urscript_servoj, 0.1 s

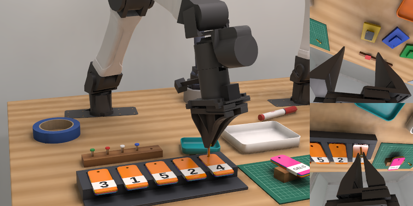R joints 25 33 75 57 89 0, 453 -112 862, 23 12 -97, -42 91 1, 9. L joints -10 -1 108 57 80 6, 353 317 909, 29 -12 -95, -23 95 -19, 75. Camera 1256 -365 1212, -94 17 -31, 18 98 0
servoj([0.4430, 0.5703, 1.3116, 0.9952, 1.5610, 0.0073]) # right
rq_move(226) # right
servoj([-0.1699, -0.0093, 1.8818, 0.9972, 1.4032, 0.1130]) # left
rq_move(0) # left

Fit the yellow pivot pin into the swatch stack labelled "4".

servoj([0.4431, 0.5730, 1.3159, 0.9855, 1.5610, 0.0073]) # right
rq_move(255) # right
